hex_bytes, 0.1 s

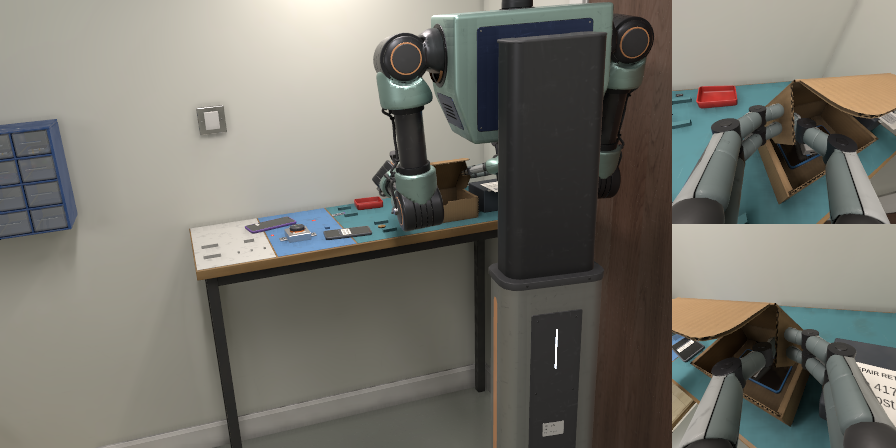R 373 505 1915, -68 31 66, 73 16 67, 2, tips 0 -10 146, 12 8 146, -12 9 146. L 175 506 1866, 28 31 91, 96 -16 -24, 2, tips 0 11 146, 12 -8 145, -12 -9 146. Base. Camera 639, -2 32 95, 100 8 0

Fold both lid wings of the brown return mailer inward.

7FD8067FE7F17FE7C5F2A8007EC8018008117FE80081D7FC7FD7FB7F97FA7F9827F178008178018007E67FD8007E67FE800800800
